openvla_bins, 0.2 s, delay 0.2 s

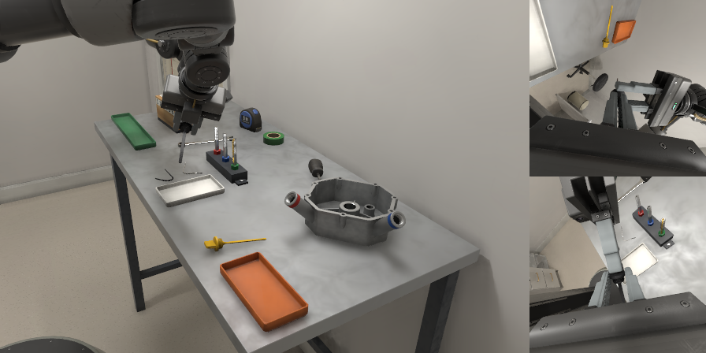R -161 -102 900, -31 45 84, 95 20 24, 25. L -162 -116 918, 1 74 -67, 31 -64 -70, 4. Camera 499, 1 -89 -45

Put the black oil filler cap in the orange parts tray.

128 128 128 128 128 128 0 128 128 128 128 128 128 42
